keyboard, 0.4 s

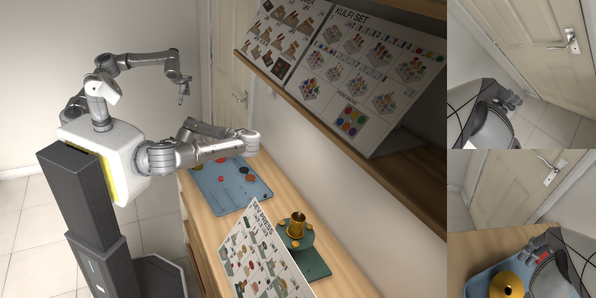R -136 1028 1314, 0 100 0, 58 0 82, 73, tips 11 6 133, 26 96 135, 7 95 135, -11 44 71. L -210 765 1518, 0 100 0, -16 0 -99, 104, tips 9 10 133, 25 -112 135, 6 -113 135, -11 -113 131. Base. Camera 1083, 0 59 81, 100 -1 0

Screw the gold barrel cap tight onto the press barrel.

R> d1 s1
